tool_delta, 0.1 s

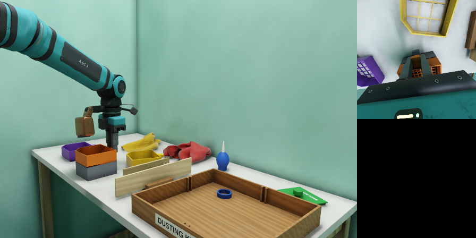R -234 291 1021, 0 100 0, 69 0 -73, 21. Camera 367, 0 17 99, 100 -2 0

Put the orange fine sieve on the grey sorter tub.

R500500506500500500480
